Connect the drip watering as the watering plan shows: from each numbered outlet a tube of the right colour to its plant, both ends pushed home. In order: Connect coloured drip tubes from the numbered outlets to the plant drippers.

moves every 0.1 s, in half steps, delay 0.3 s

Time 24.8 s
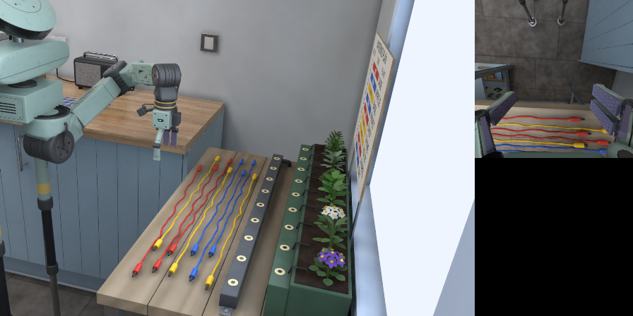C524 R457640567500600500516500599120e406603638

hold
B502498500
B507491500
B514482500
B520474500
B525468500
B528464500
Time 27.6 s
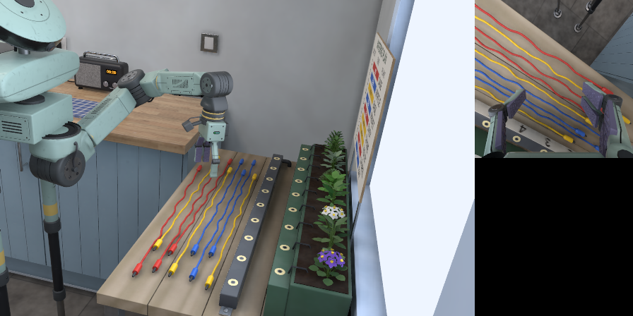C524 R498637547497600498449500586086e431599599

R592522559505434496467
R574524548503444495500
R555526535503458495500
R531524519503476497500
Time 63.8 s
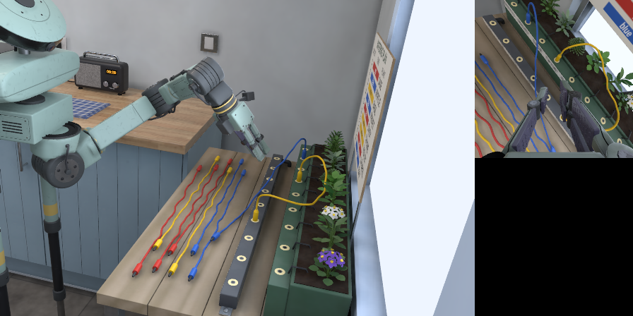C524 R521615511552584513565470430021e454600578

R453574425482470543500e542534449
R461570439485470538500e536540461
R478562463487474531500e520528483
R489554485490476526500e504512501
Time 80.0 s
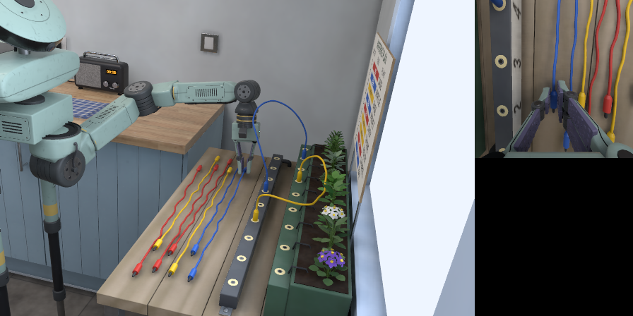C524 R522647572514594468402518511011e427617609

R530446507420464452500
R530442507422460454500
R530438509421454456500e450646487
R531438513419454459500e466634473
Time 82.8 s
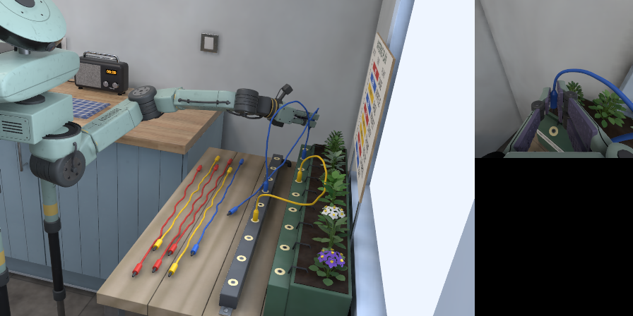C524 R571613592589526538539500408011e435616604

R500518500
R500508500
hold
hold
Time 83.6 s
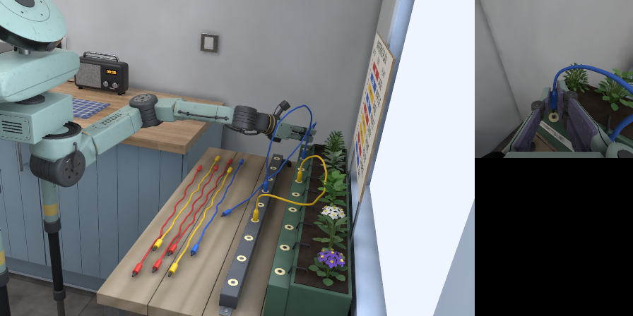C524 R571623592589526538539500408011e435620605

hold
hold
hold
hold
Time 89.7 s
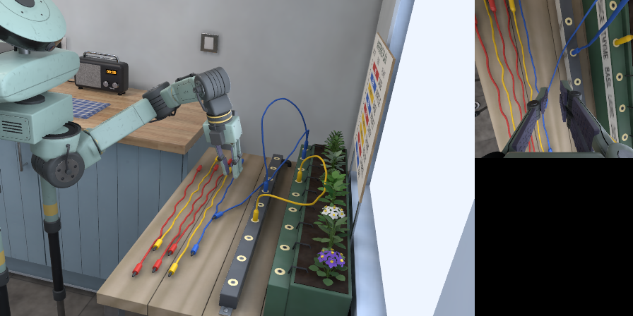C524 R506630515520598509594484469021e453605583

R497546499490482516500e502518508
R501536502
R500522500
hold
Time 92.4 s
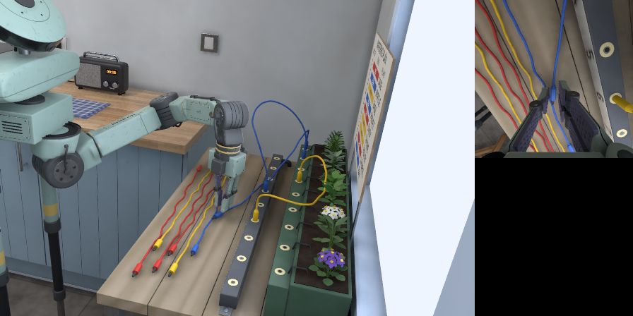C524 R506648509500600500582500443016e457611581

R500514500
hold
R500502500
hold
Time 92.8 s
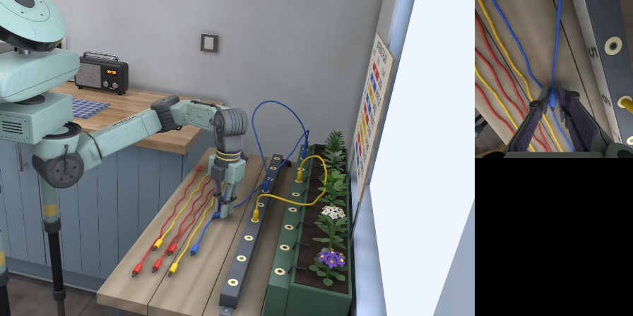C524 R506652509500600500581500442016e458613582

R500502500500500500484
hold
hold
hold
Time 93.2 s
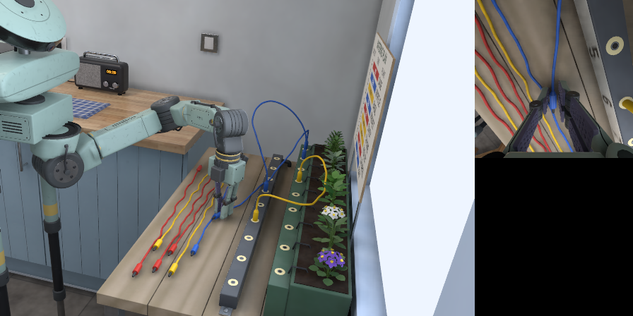C524 R506652509500600500581500442016e458613582

hold
hold
hold
hold
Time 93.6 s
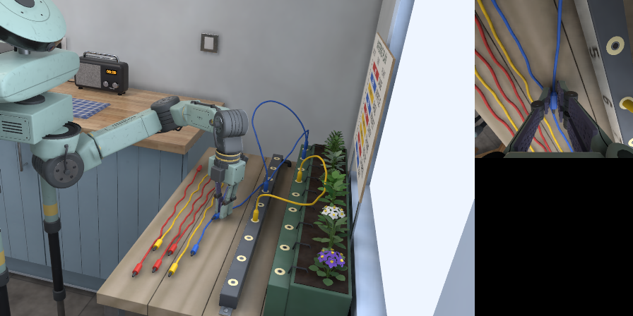C524 R506652509500600500581500442012e458613582

R500488500
R503470501499502496500
R511454520503510484500e480472511
R519444544509520468500
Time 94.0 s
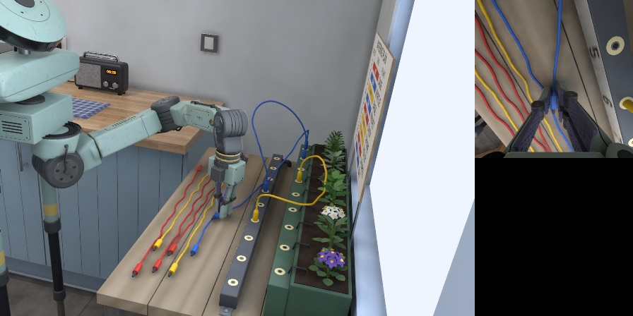C524 R506652509500600500581500442012e458613582

R528436567514526453500
R536432585520532443500e428480563
R543434600524534438500e414494574
R548440609527536435500e403516584
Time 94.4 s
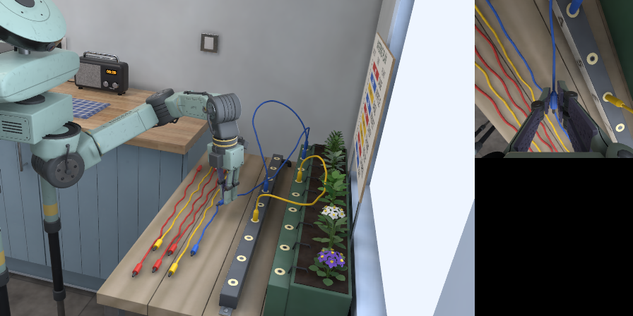C524 R510640517522598504572487431012e450607588

R550450616531536433500e399542585
R551462618532534437500e398566581
R549478619533532439500e396590575
R547490613534530441500e400602562
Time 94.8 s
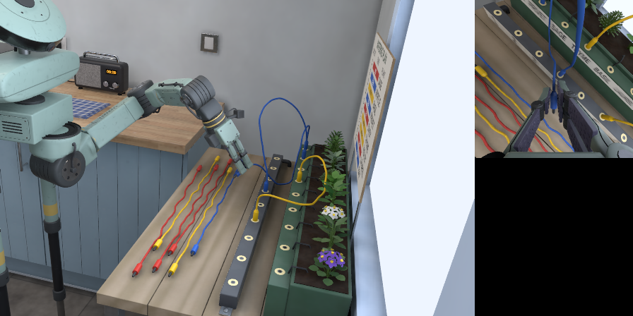C524 R520627540565575510541476412012e431610604

R545500601531526446500
R544506585526522452500
R553518573524518459500
R558530555519514469500
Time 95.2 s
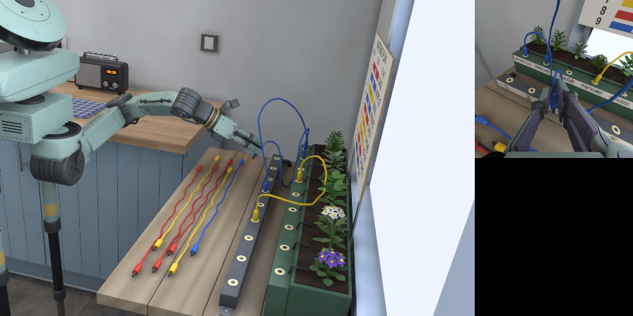C524 R530624564592539506512487402012e411630617

R552540530511508482500
R538542509
R521536500
R508528499
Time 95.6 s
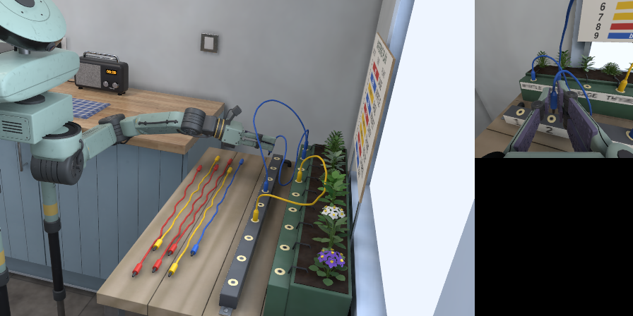C524 R541628576599516500500501400012e406648619

R502516499498500501500
hold
hold
hold
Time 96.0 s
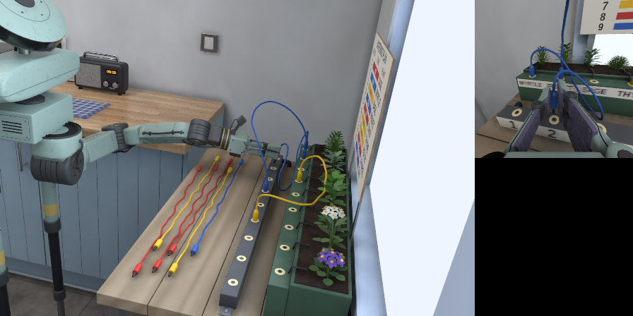C524 R543634576599515500500500400012e407652618

hold
hold
hold
hold
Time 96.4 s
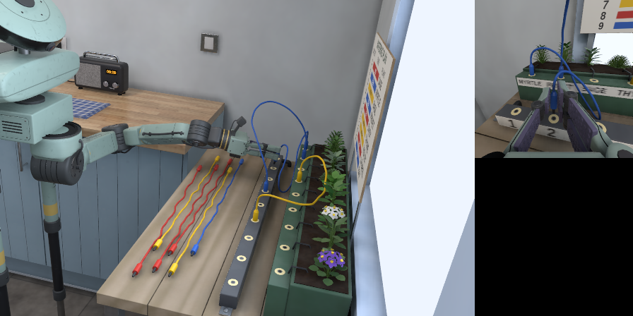C524 R543634576599516500500500400012e408652618

R500510500
R499520498
R499520498
R500514500
R498512501
R494512502
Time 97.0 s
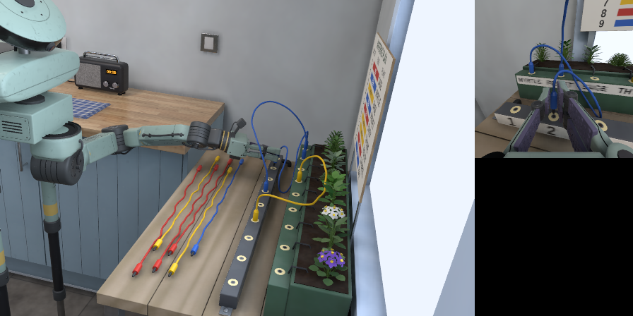C524 R543637576599516500500500400012e407655618

R494514500
R492516501
hold
R498512501499500504514
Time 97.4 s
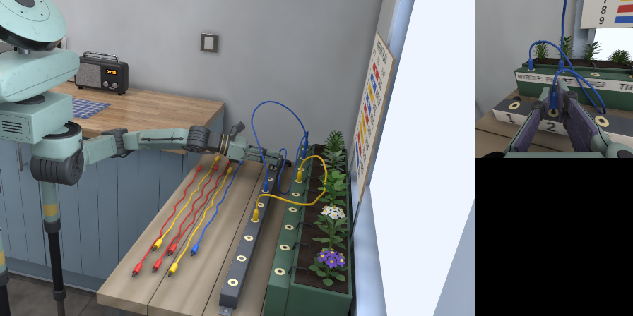C524 R543639576599514500500500400012e406657617

hold
hold
hold
hold
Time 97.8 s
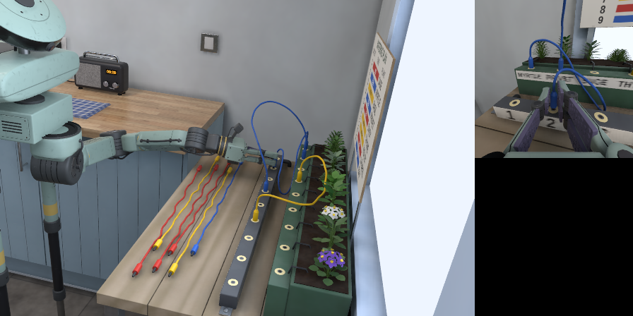C524 R542641576599515500500500400016e406658617

hold
hold
R503496501
R506494500
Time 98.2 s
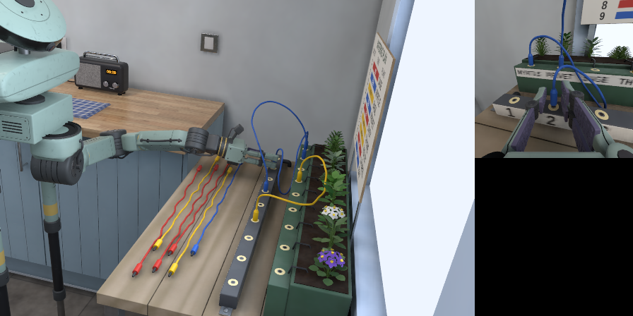C524 R542641576599516500500500400026e406657618

hold
R502498499
R500500500500500500474
R500500500
hold
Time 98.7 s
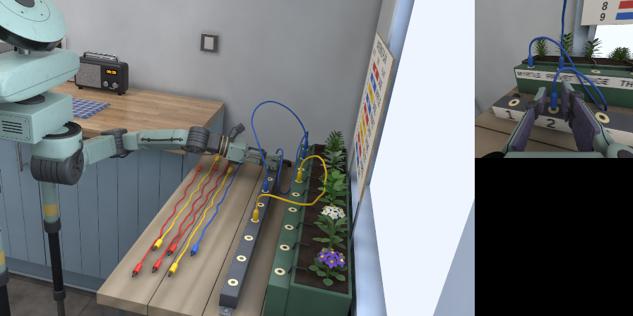C524 R543640576599516500500500400026e406656618

hold
hold
hold
hold
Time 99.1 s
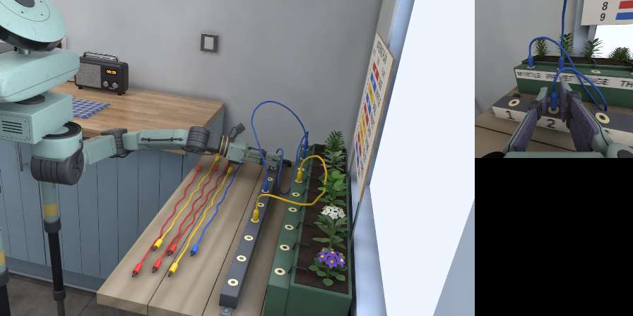C524 R543640576599516500500500400012e406656618

hold
hold
hold
hold
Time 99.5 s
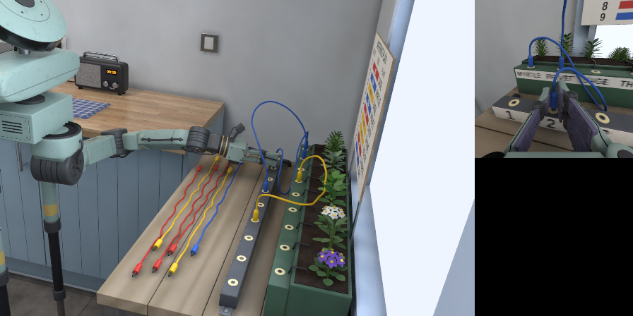C524 R543640576599516500500500400011e406656618

R498504501501500502500
R498510501
R498518501
R500522500
R500524500
R500526500
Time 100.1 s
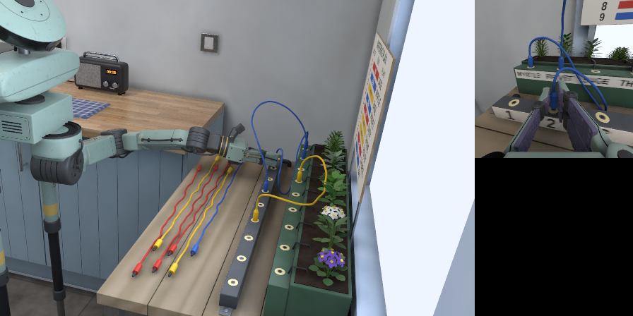C524 R543640576599515500500500400011e406657617

R500524500
R500522500
R502520499
R502512499
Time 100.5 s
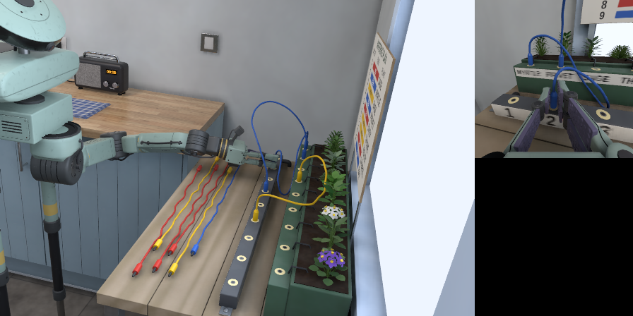C524 R542642576599514500500500400011e406659617

R502504499
R502502499
R500502500
hold
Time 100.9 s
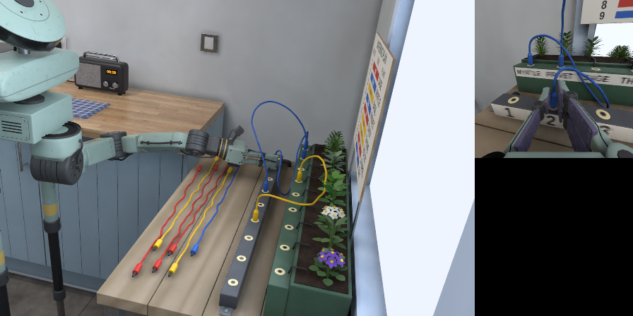C524 R543642576599516500500500400011e406658617

hold
R500502500501500502510
hold
hold
hold
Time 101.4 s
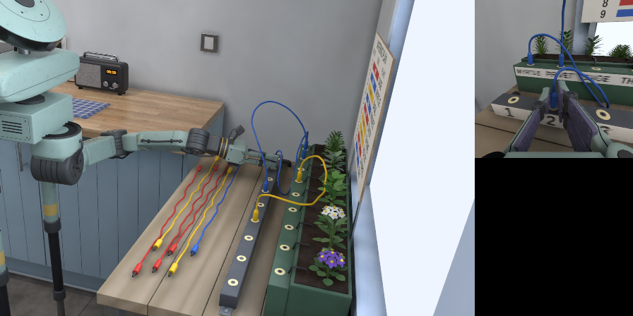C524 R543642576599517500500500400012e406657617

R492496501
R477492501
R461482489497498503500
R448470470490498509500
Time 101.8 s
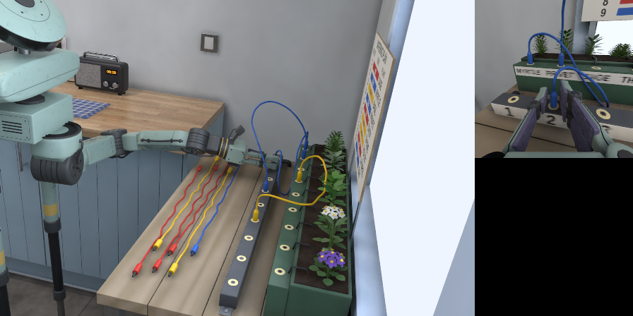C524 R542642576599517500500500400021e405657618

R447460452484496516500
R456454436481492521500e534438500
R465456419477490526500e559424494
R467464410474486531500
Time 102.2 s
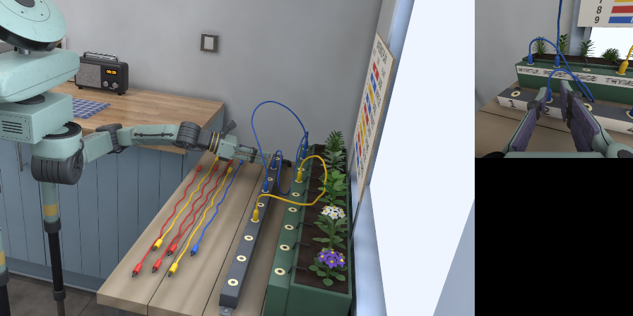C524 R532636571597523500502494400021e402650619

R463476398474484536500
R459490387472482538500
R458502381471478541500
R454504376471474541500e607414428
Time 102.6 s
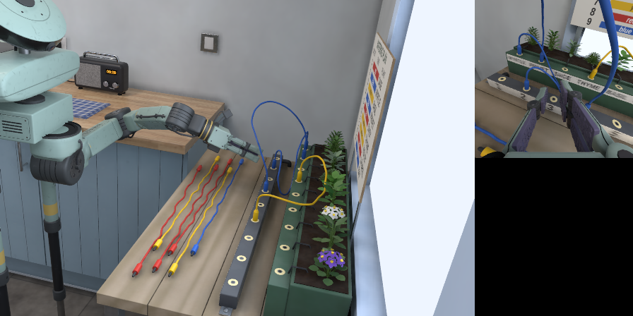C524 R524628552590544503514478404021e417633616

R453502374473472540500e603420414
R451502369471470541500e602428400
R453504372473468540500e592442395
R454506376475466540500e581452392
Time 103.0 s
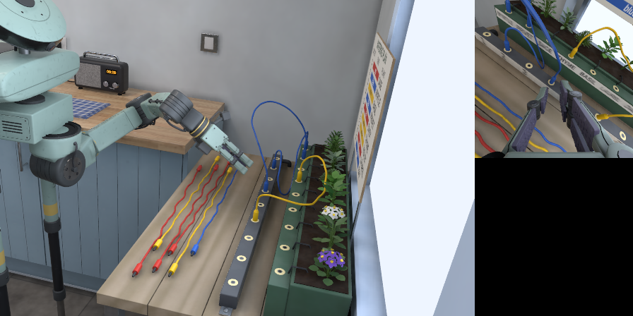C524 R514629525572569506540466415021e439616601

R456512382477466539500e571468393
R458518388477464539500e562482398
R459526398479462538500e552494408
R462530407483462537500e543502417
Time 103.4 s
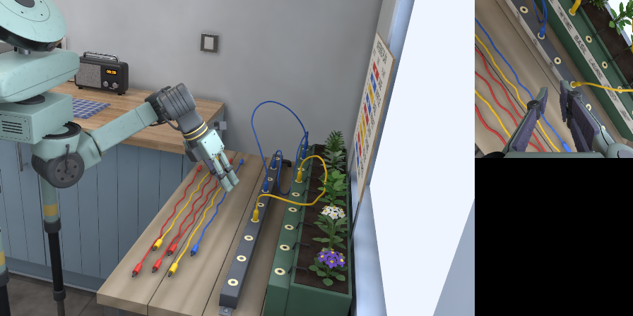C524 R504630498547588506569468435021e457605578

R467534418486464536500e537512427
R473536429488466533500e531518440
R478536446490468528500
R486532464493474523500
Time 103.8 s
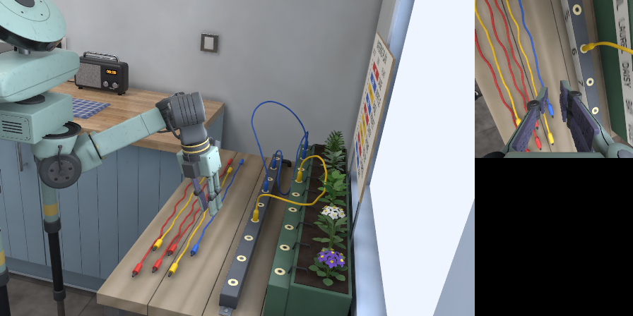C524 R496636478519598504591484461021e467605560

R494526481495482516500
R498520494
R500514500
hold
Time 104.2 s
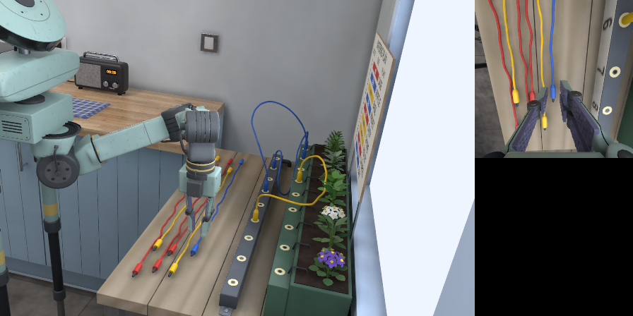C524 R492643469501600501598499481021e471610552

R500502500
hold
hold
R500504500500502500496
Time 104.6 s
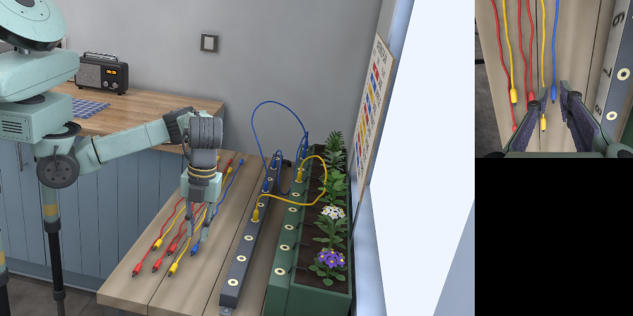C524 R492645469500600500598500481021e471611553

R499512498
R499520498
R499524498500502500500
R499526498e501508504
R499526498
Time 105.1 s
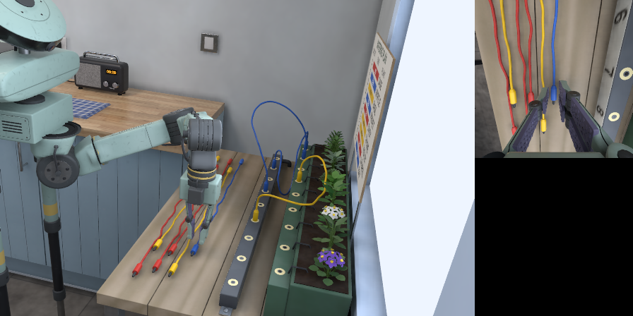C524 R492647469500600500598500481017e472612553

R500522500
R500516500500500500482
hold
R502510499500500500500
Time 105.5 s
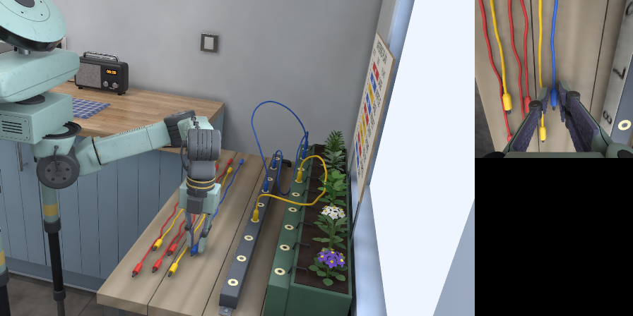C524 R492653469500600500598500480017e472614554

hold
hold
hold
hold
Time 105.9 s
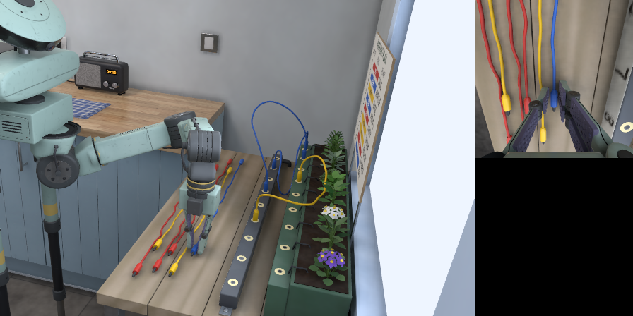C524 R492653469499600500598501480017e472615554

hold
hold
hold
hold
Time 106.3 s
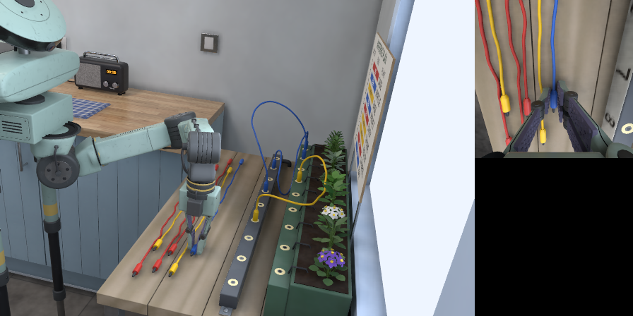C524 R492653469500600500598500480011e472615554

hold
R501502502
R501490502
R502474499501502497500
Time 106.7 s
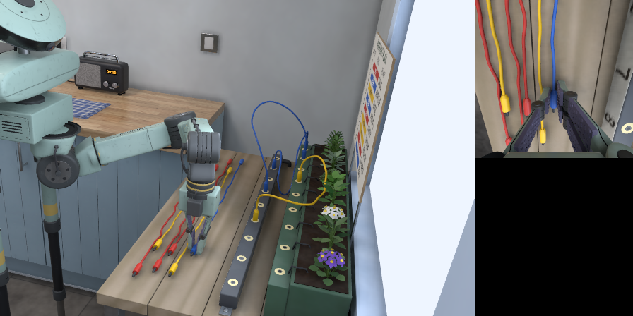C524 R492653469500600500598500480011e472615554

R507458496503512491500
R515446493507526481500e491460484
R522438491510538472500e486450482
R528430489514546464500e484450482
